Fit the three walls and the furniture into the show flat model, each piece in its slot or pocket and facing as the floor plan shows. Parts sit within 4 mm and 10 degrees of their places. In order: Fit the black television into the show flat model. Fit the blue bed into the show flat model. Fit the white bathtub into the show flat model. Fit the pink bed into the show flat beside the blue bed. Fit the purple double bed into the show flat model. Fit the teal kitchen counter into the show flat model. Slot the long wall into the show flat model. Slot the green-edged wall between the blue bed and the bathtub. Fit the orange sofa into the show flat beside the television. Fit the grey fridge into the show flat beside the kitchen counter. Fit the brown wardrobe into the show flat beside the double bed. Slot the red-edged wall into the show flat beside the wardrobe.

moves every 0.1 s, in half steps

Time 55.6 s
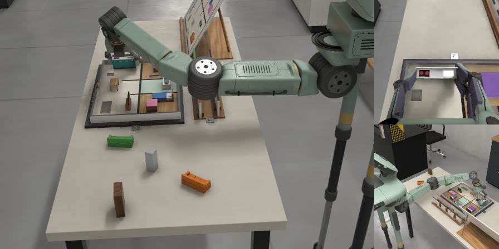C534 R435696643497582557600500505080e505667553

R502508501
R500508500
R500508500
R500508500
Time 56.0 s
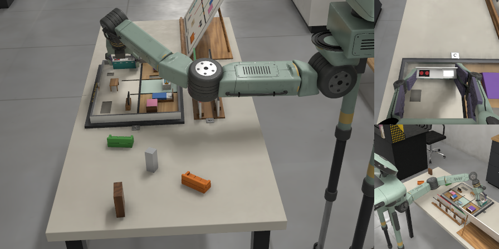C534 R435698643497582557600501505080e505668552

hold
hold
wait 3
R500502500500500500513
hold
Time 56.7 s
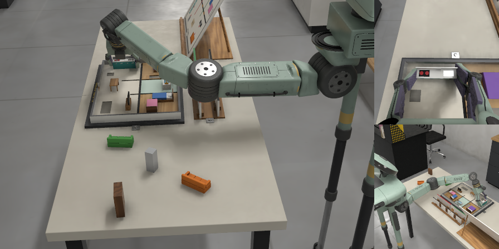C534 R435698643497582557600500505080e505668552

hold
hold
hold
hold
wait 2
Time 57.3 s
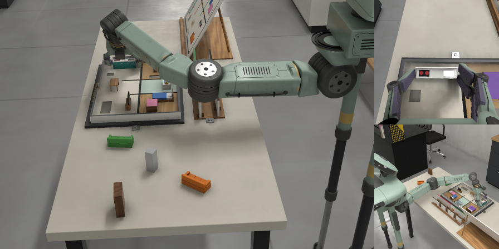C534 R435698643497582557600500505093e505668552

R500478500
R503452500
R515430493
R532424486
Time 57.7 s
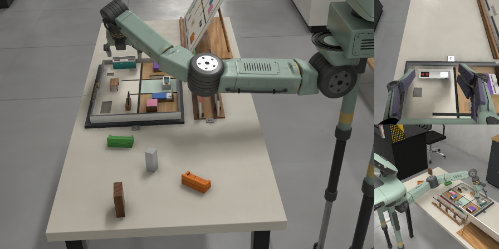C534 R438687642496582557600501505093e505664552

R564442470
R592474458
R604492452
R609498453e531518404
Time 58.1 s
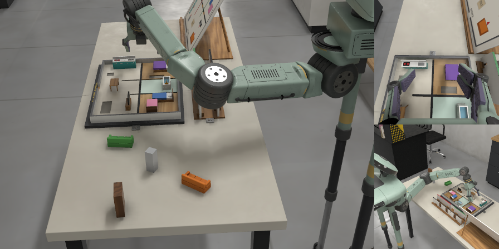C534 R454681635495582557600501506093e510662533

R609500453e535524411
R610502451
R608504450
R607500452
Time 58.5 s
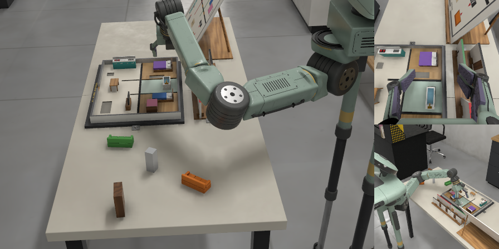C534 R481681623495582557600502506093e518665514

R609502453
R606502453
R605504455
R601506457500502497460
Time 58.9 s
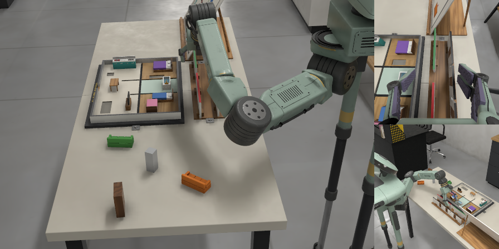C534 R504682612495582557600502506093e529668500

R576512466500502497460
R547516480500502497460
R521512491500502497460
R507504497500502497460
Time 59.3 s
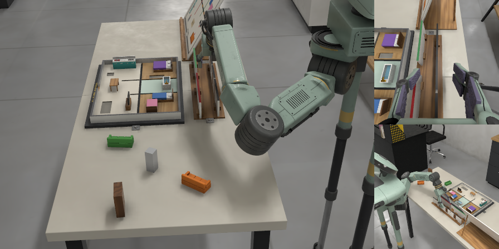C534 R513684608497582557600501505069e536671494

R500502500501502498460
R499500502500500500460
R500500500
hold
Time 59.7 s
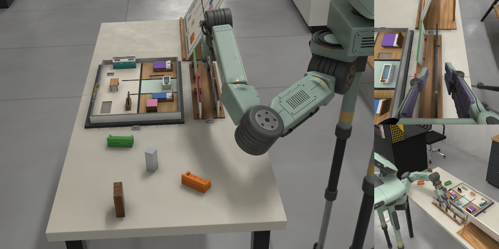C534 R513684608497582557600500505033e536671494

hold
hold
R500510500
R500522500
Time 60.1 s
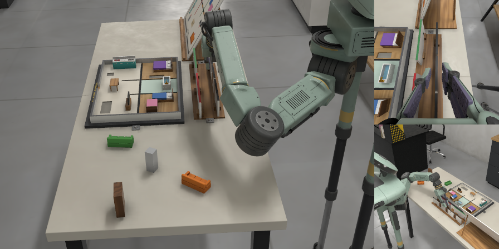C534 R513686608497582557600500505025e536671493

R500532500501502498500
R501538498
R501532498
R498522499
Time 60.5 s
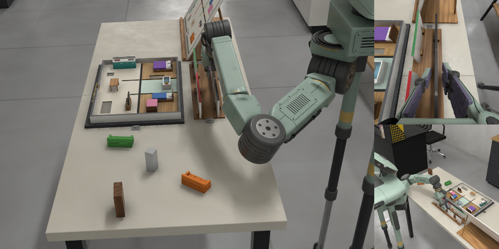C534 R513693608498582558600500504025e538676492

hold
R500504500
hold
R500500500500500500475
hold
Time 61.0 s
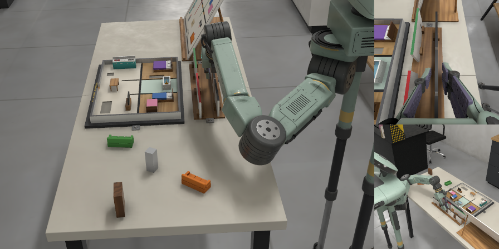C534 R513694608498582557600500504024e538677492

hold
hold
hold
hold
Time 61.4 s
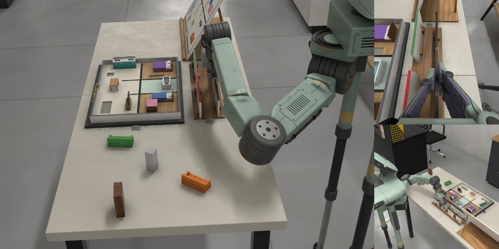C534 R513694608498582557600500504006e538677492

hold
hold
hold
hold
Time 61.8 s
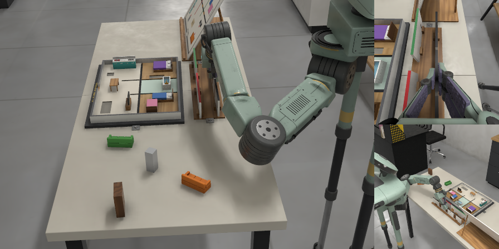C534 R513694608498582558600500504005e538677492

R499480502
R494456501
R477432498
R455420497
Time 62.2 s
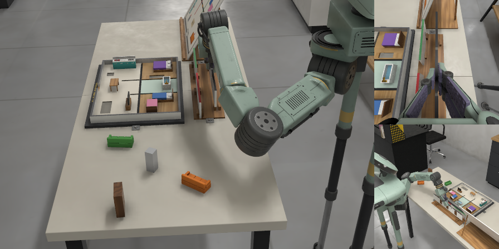C534 R510683608498582557600500504005e536672494

R428430497
R408448497
R395470495
R390486494
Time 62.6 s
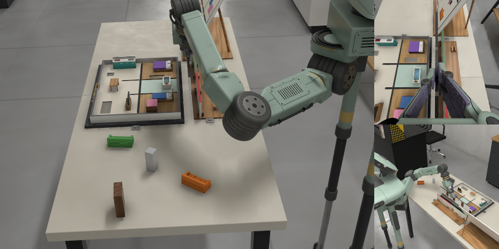C534 R489673607499582557600499503005e529665500

R388498495
R389504496
R389512496
R392522496500498503500
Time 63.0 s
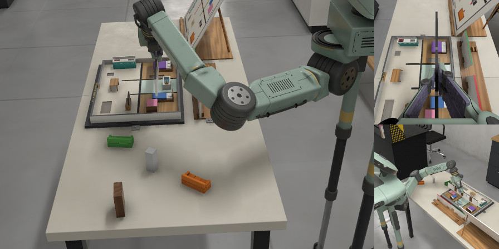C534 R465674606499582558600499503005e521664510

R409540496
R426554496
R457552498
R486540499
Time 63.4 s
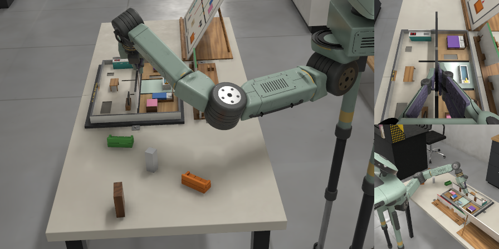C534 R452684606498582558600499504005e517667516

R498522499
hold
hold
R500500500
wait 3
R500506500
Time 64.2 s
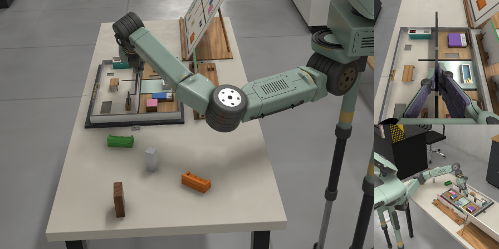C534 R452686606498582558600500504005e517669516

R501512498
R501514498
R500514500
R500514500
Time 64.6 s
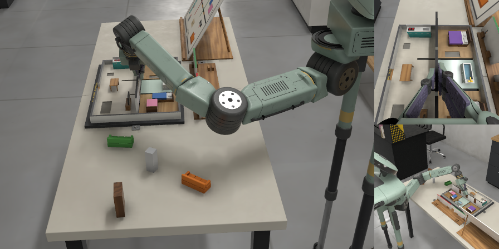C534 R452688605498582558600500504005e518670515

R500514500
R500512500
R500512500
R500512500
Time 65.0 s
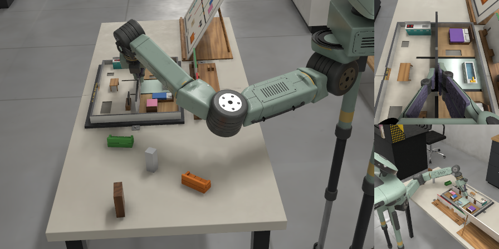C534 R452691605498581558600500504005e518672515

R500510500498500499500
R500504500
hold
R500502500
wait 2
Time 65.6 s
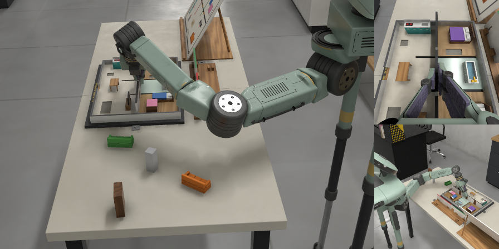C534 R452692606498582558600500504005e518672515

R500502500500500500512
hold
hold
hold
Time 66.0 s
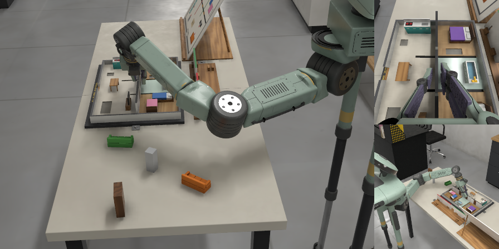C534 R452693606498582558600500504018e518673515

hold
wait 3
R500478500
R502454501
R511430508
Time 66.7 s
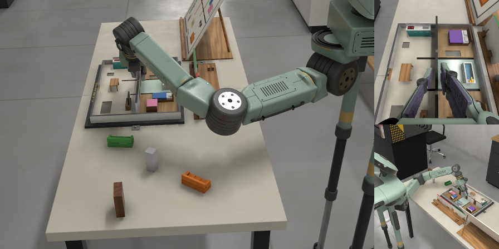C534 R452688606498582558600499504018e518670515

R526420519500500500506e493464512
R556438538e502474501
R583468556e505488494
R593488563
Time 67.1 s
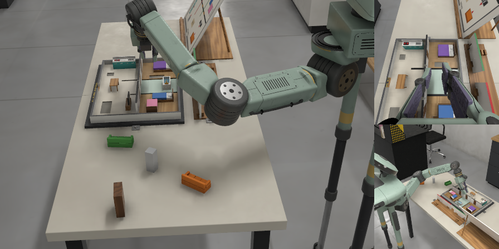C534 R461676612498582557600500504024e518664516

R598496566500500500500
R598504566
R598508566
R595520564
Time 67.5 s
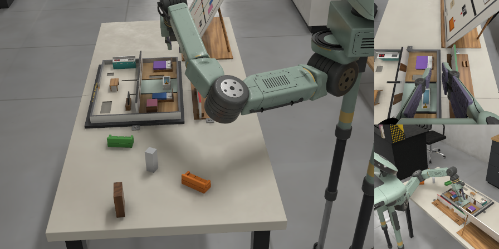C534 R485675628497582557600500505024e517662516

R586532558
R559540538
R529540518
R510526507
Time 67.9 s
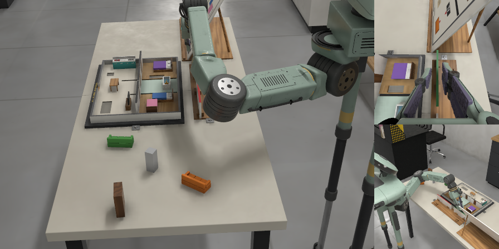C534 R498683636497582557600500505024e516663518

R502508501
hold
hold
hold
R500512500
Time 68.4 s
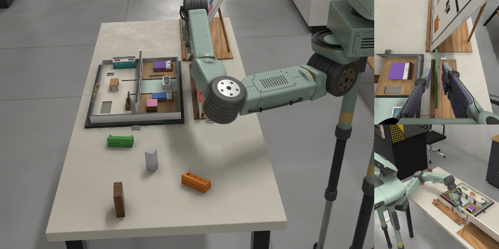C534 R498684637498582557600500504024e516663518

R500524500
R500534500
R500538500
R500530500
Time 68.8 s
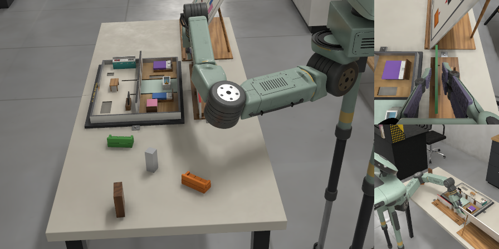C534 R498691637498582557600500504024e517667517

R500522500
R500512500
hold
hold
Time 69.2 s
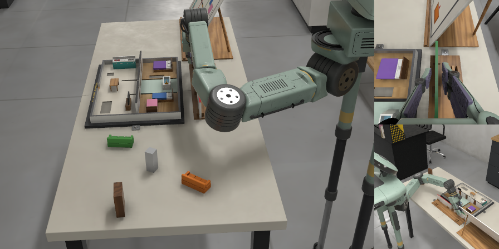C534 R498694637498582557600500504024e517669516

R500500500500500500476
hold
hold
hold
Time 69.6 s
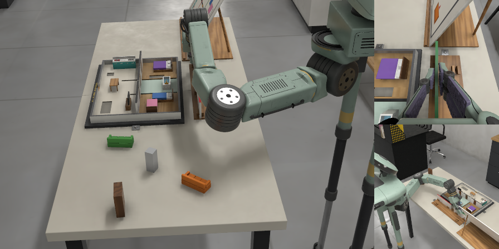C534 R498694637498582557600500504010e517669516

hold
hold
hold
hold
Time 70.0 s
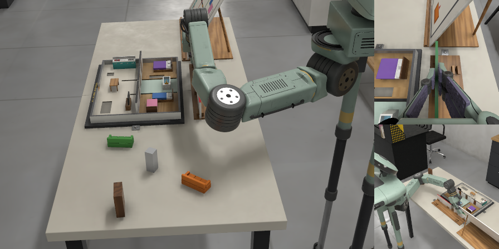C534 R498694637498582557600500504005e517669516

hold
hold
R500474497
R495448494500494500500
R479428478500470500500
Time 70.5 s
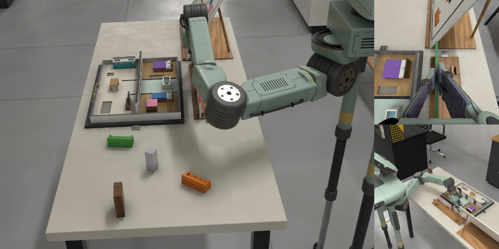C534 R498690636497582557600500505005e517665516

R462422457500442500500
R452438443500426500500
R447460437500418500500e538428471
R444480434500416500500
